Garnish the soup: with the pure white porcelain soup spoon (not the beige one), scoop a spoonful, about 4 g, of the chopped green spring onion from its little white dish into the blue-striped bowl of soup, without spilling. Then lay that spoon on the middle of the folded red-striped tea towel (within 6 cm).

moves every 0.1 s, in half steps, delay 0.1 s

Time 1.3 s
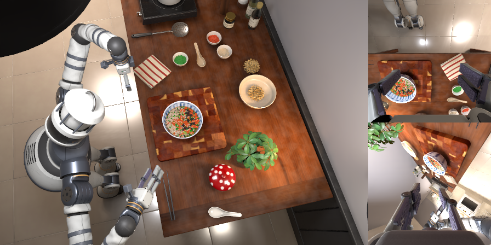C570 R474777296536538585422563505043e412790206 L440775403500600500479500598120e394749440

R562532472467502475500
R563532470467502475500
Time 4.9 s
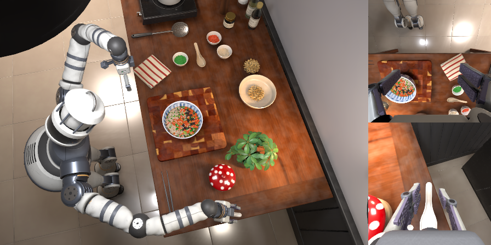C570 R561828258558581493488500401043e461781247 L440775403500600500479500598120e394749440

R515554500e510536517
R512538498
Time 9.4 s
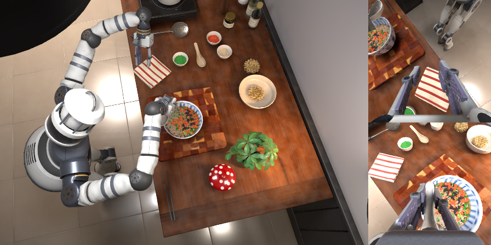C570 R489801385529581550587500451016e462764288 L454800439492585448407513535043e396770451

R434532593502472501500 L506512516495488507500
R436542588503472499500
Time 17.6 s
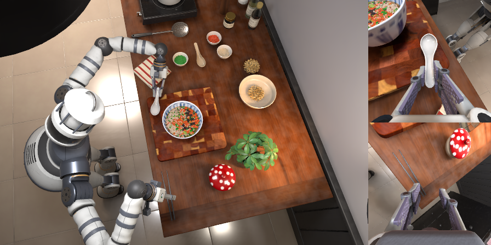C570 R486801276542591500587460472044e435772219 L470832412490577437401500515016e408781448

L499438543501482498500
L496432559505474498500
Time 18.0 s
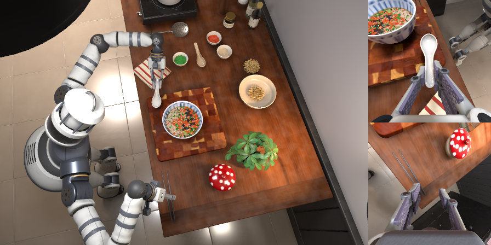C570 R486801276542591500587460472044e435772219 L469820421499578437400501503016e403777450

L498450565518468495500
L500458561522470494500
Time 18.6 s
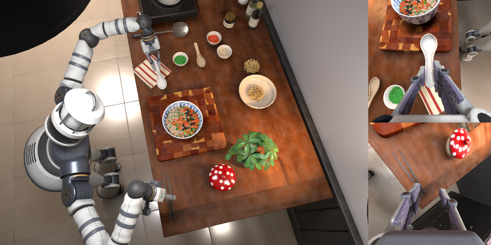C570 R486801276542591500587460472044e435772219 L469806439521588457404509472016e393771452

L509476550528470501500
L512480549527470503500e505486493
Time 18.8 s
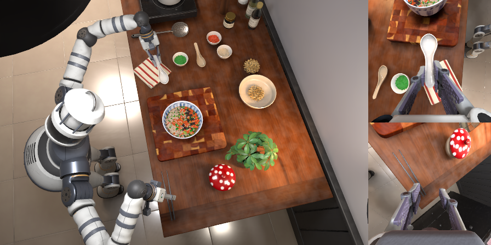C570 R486801276542591500587460472044e435772219 L470804443524590465407512466016e391769452

L513484547527472503500
L513488545527472503500
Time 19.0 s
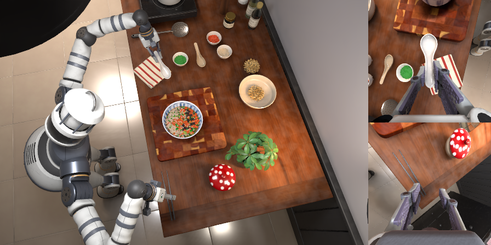C570 R486801276542591500587459472044e435772219 L471801450527594479412515455016e391767451

L516488544526472505500
R500500500 L519492543525470507500
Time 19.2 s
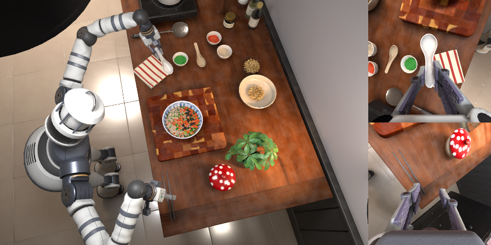C570 R486801276542591500587459472044e435772219 L472800454528596490416519449016e392765450

L521496542525470507500
L524500541525472507500
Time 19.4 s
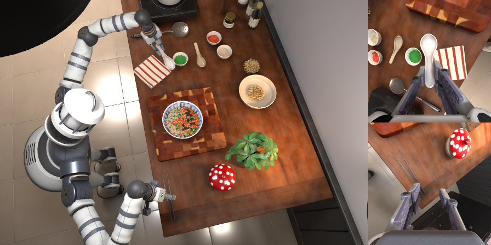C570 R486801276542591500587459472044e435772219 L473799458526596498420521444016e395763448

L526502540527472509500
L527508538525472513500
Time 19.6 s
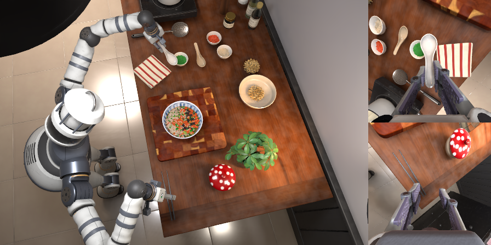C570 R486801276542591500587459472044e435772219 L476798463523597511427525436016e398761446

L529514534523472512500
L529520530521474511500
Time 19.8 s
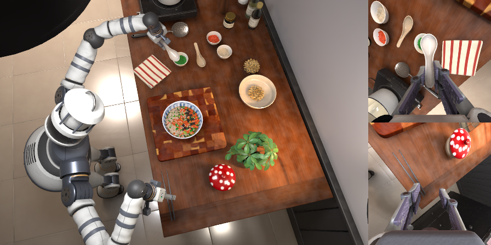C570 R486801276542591500587459472044e435772219 L478799467517596521432527432016e404760443

L528522527521476511500
L521518518516482509500
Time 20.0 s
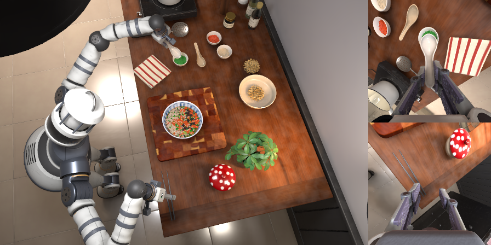C570 R486801276542591500587459472044e435772219 L481801470511595529438529427016e410760439

L515514511511488505500
hold
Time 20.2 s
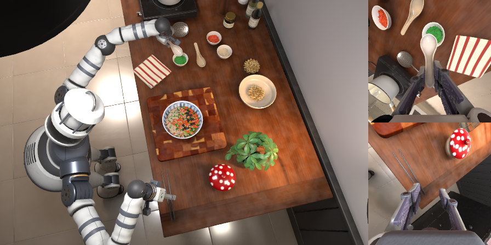C570 R486801276542591500587459472044e435772219 L483803472505593535442531425016e416762435

hold
hold
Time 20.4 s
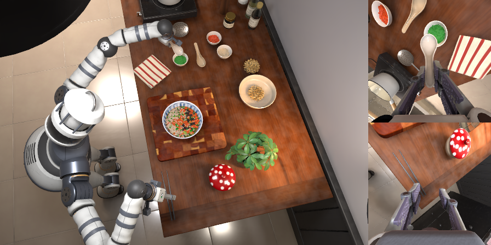C570 R486801276542591500587459472044e435772219 L484803473503593538444533424016e418762434

hold
L505508493511500509500
L511516490521500518500
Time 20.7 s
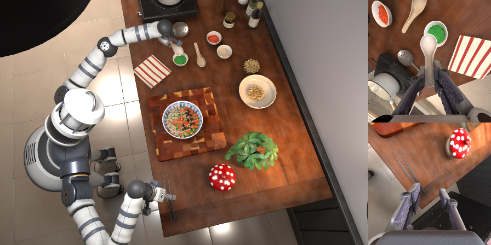C570 R486801276542591500587459472044e435772219 L484803473504593538444533424016e418762434

L515520485527502523500
L513520486527502523500
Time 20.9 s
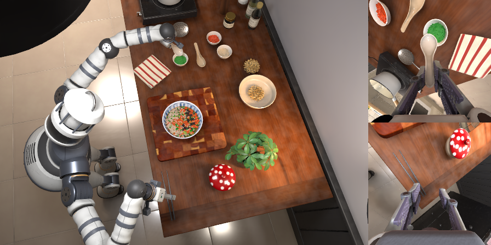C570 R486801276542591500587459472044e435772219 L485805472498590544442535426016e421763431

L513518486527500523500
L513520484527500523500
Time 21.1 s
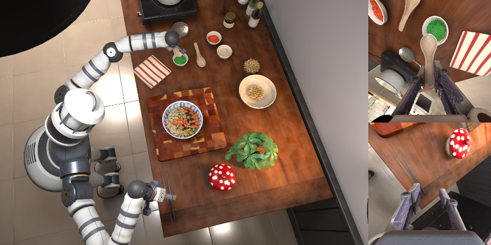C570 R486801276542591500587459472044e435772219 L486807470492585552438537430016e425764427

L517532481529500523500
L517540481527500523500
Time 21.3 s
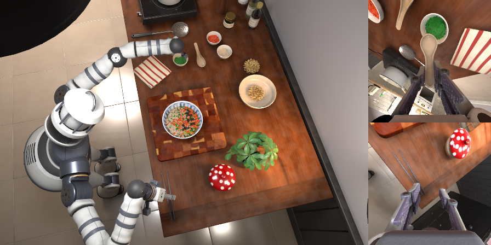C570 R486801276542591500587459472044e435772219 L488809469485579560436538434016e430767422

L511536485520500515500
L505524493
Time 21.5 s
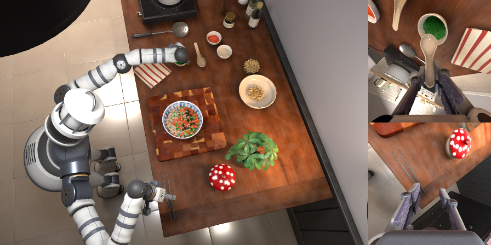C570 R486801276542591500587459472044e435772219 L489813467479571567432539437016e435773417

L500514500498502499500
L500510500493500495500
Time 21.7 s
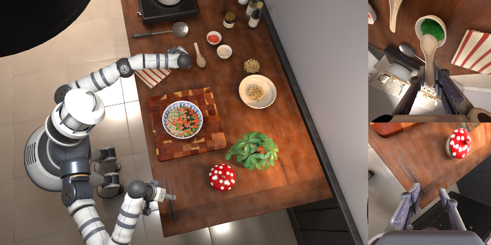C570 R486801276542591500587459472044e435772219 L490815466477568570431540439016e436775415

L499506502485500489500
L496504505477500483500
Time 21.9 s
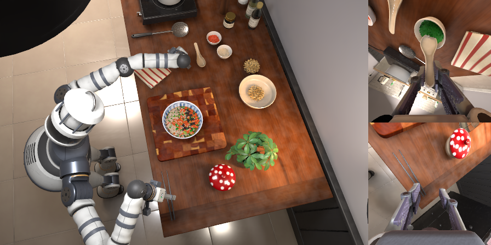C570 R486800276542591500587459472044e435772219 L490816466478569569431540439016e436774416

L492504508470500478500
L492506509469500476500
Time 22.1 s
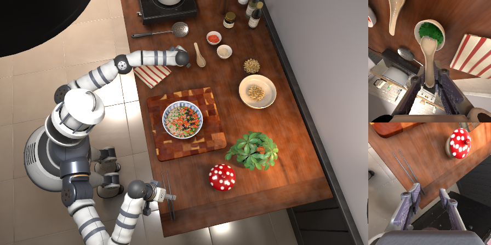C570 R486801276542591500587460472044e435772219 L490817467482575564434539436016e433772420

L493506510469500476500
L491508511471500477500
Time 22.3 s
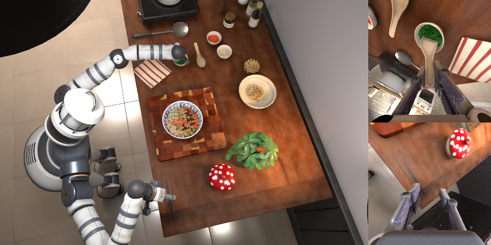C570 R486801276542591500587460472044e435772219 L489818467488582555437537432016e429769425

L491510511471500477500
L490512513471500477500
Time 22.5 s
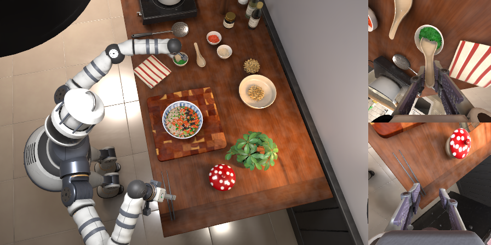C570 R486801276542591500587460472044e435772219 L488818468495588547440535428016e424768430

L489512515471500477500
L487514514469500476500
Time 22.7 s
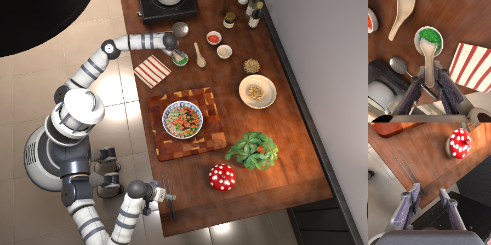C570 R486801276542591500587460472044e435772219 L487820470503593538443532425016e419768436

L487516516469500476500
L487518516471500477500
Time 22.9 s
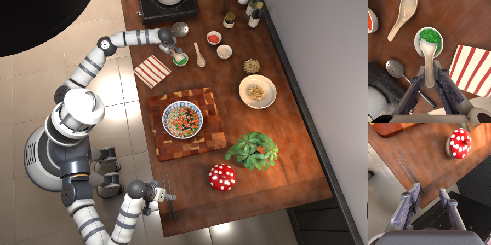C570 R486801276542591500587460472044e435772219 L486821471511595528445529421016e414769440

L487520516470500478500
L487520516470500478500
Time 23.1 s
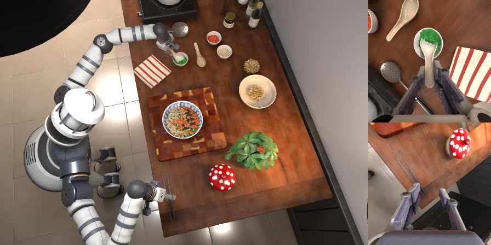C570 R486801276542591500587460472044e435772219 L485823473519597518447525419016e409771445

L485510520471500477500
L481500524471500477500
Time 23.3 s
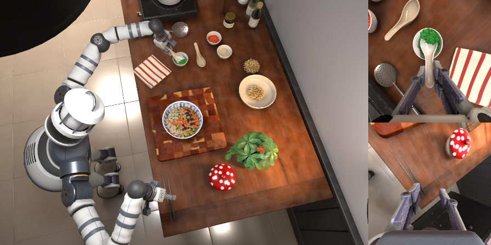C570 R486801276542591500587460472044e435772219 L484824474524597510449521417016e405774448

L478498525471500477500
L481504524471500477500
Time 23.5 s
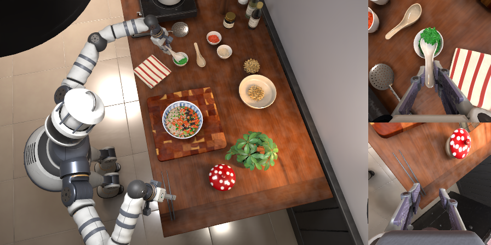C570 R486801276542591500587460472044e435772219 L482825477534594498451516414016e401776450

L484512522471500477500
L488514519471500477500
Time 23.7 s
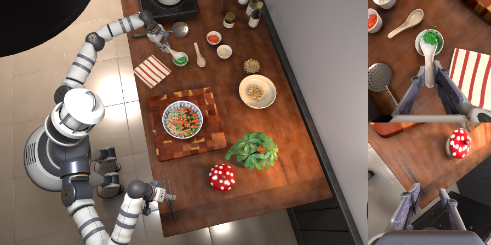C570 R486801276542591500587460472044e435772219 L480825479541590488452511413016e397779452

L490512513471500477500
L492508508475500478500
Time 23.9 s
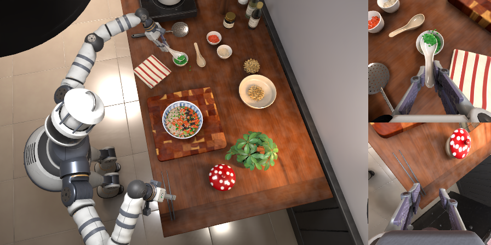C570 R486801276542591500587460472044e435772219 L478827481548585479452506412016e396782453

L496504505482498486500
hold
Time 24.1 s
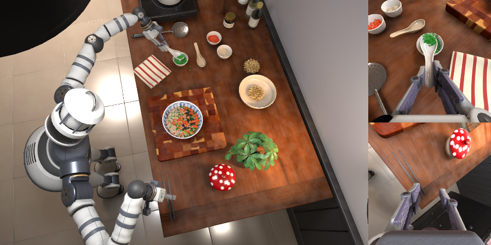C570 R486801276542591500587460472044e435772219 L478827482555578471452501412016e395785454

hold
hold
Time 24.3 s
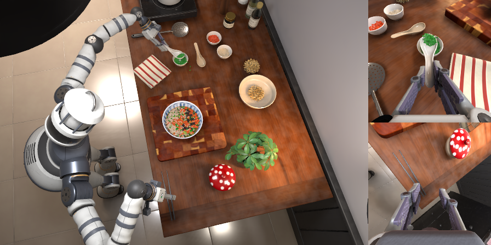C570 R486801276542591500587459472044e435772219 L477828482557576469453499412016e395785454

hold
hold
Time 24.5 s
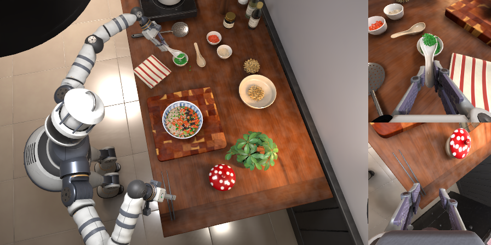C570 R486801276542591500587460472044e435772219 L477828482557576469453499412016e395785454

hold
L501498492501498498500
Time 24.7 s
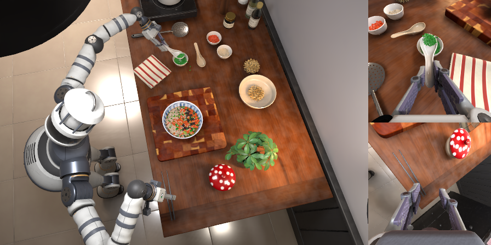C570 R486801276542591500587460472044e435772219 L477828482557576469453499412016e395785454

L504494480498494495500
L508490460495488491500
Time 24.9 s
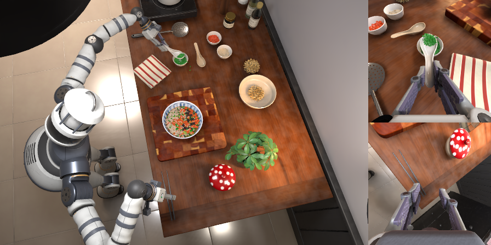C570 R486801276542591500587460472044e435772219 L478828482557576470454500411016e394785454

L514486443494484489500
L518480423495480487500
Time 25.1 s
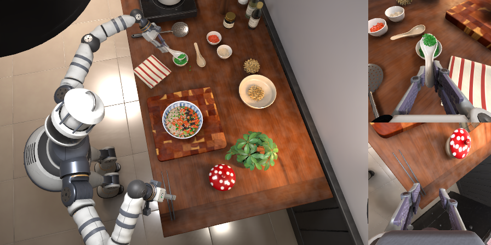C570 R486801276542591500587460472044e435772219 L478827478560574471457500410016e388785456

L520474413495476487500
L520470402494474489500
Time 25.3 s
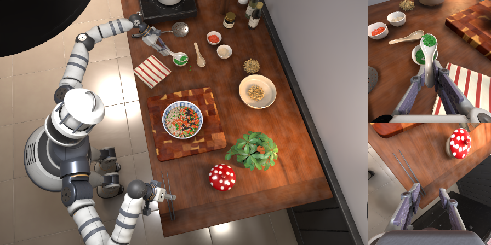C570 R486801276542591500587460472044e435772219 L480825471565572475464500407016e381786457

L521466400495474491500
L523466401496474494500
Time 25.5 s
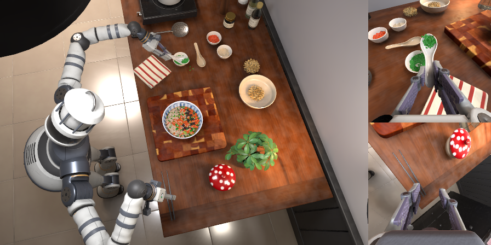C570 R486801276542591500587460472044e435772219 L482822462570569481473500404016e376786458

L522464403497476497500
L521466405498476499500
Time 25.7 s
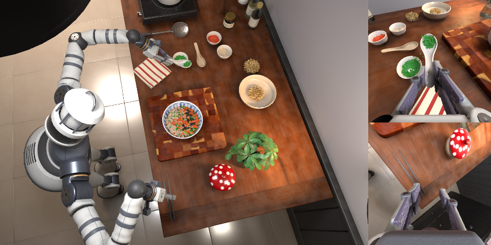C570 R486801276542591500587460472044e435772219 L485819452573567487482500402016e375785458

L520468404498476499500
L518470403498474499500
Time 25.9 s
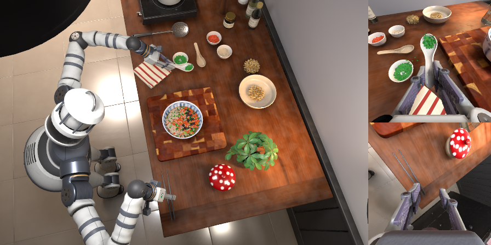C570 R486801276542591499587460472044e435772219 L487816443574567493490500400016e377783457

L516472402498474499500
L514474402498474499500
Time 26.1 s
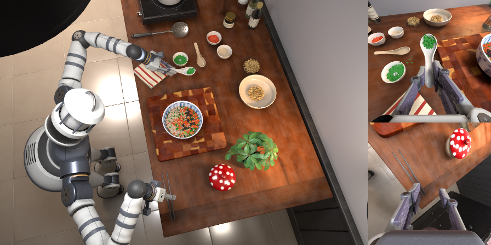C570 R486801276542591499587459472044e435772219 L488813435575567498497500400016e382780456

L512478401498476499500
L509480399498476499500
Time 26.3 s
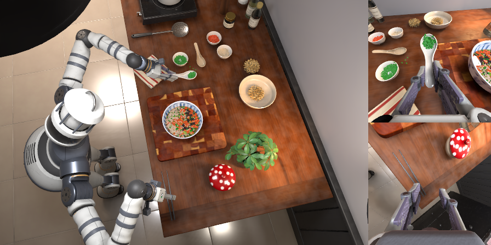C570 R486801276542591499587459472044e435772219 L490810423575566506509500400016e389775454

L504482399497474501500e590458447
L498488399497474501500e590458437
